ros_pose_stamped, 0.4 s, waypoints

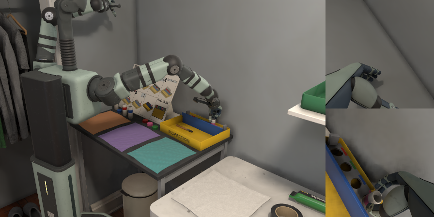R 550 -510 79, 0 11 -99, 100 -5 0, 33, tips 12 17 104, 20 63 105, 5 62 105, -8 34 55. L 546 137 630, 79 18 -58, -44 -49 -75, 80, tips 12 7 104, 18 -85 106, 3 -86 105, -11 -86 102. Base. Camera -872 -1075 757, 79 49 -38, 53 -85 0
right_pose: {position: {x: 0.5502, y: -0.5097, z: 0.0788}, orientation: {x: -0.724, y: -0.688, z: -0.038, w: 0.037}}
right_gripper: {position: 0.0330}
right_thumb: {thumb_x: 0.0122, thumb_y: 0.0167, thumb_z: 0.1040}
right_index: {index_x: 0.0199, index_y: 0.0627, index_z: 0.1053}
right_middle: {middle_x: 0.0048, middle_y: 0.0621, middle_z: 0.1046}
right_ring: {ring_x: -0.0084, ring_y: 0.0339, ring_z: 0.0552}
left_pose: {position: {x: 0.5460, y: 0.1371, z: 0.6300}, orientation: {x: -0.791, y: 0.407, z: -0.349, w: 0.296}}
left_gripper: {position: 0.0797}
left_thumb: {thumb_x: 0.0124, thumb_y: 0.0068, thumb_z: 0.1040}
left_index: {index_x: 0.0178, index_y: -0.0852, index_z: 0.1056}
left_middle: {middle_x: 0.0032, middle_y: -0.0859, middle_z: 0.1050}
left_ring: {ring_x: -0.0108, ring_y: -0.0864, ring_z: 0.1019}
base: {forward: 0.0000, left: 0.0000, turn_left: 0.000}

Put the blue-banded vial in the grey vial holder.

right_pose: {position: {x: 0.5351, y: -0.4916, z: 0.1141}, orientation: {x: -0.724, y: -0.688, z: -0.038, w: 0.037}}
right_gripper: {position: 0.0341}
right_thumb: {thumb_x: 0.0122, thumb_y: 0.0157, thumb_z: 0.1040}
right_index: {index_x: 0.0199, index_y: 0.0628, index_z: 0.1053}
right_middle: {middle_x: 0.0048, middle_y: 0.0631, middle_z: 0.1046}
right_ring: {ring_x: -0.0083, ring_y: 0.0336, ring_z: 0.0545}
left_pose: {position: {x: 0.5455, y: 0.1374, z: 0.6302}, orientation: {x: -0.791, y: 0.407, z: -0.349, w: 0.296}}
left_gripper: {position: 0.0796}
left_thumb: {thumb_x: 0.0124, thumb_y: 0.0066, thumb_z: 0.1040}
left_index: {index_x: 0.0178, index_y: -0.0853, index_z: 0.1048}
left_middle: {middle_x: 0.0033, middle_y: -0.0861, middle_z: 0.1049}
left_ring: {ring_x: -0.0109, ring_y: -0.0865, ring_z: 0.1019}
base: {forward: 0.0000, left: 0.0001, turn_left: 0.000}
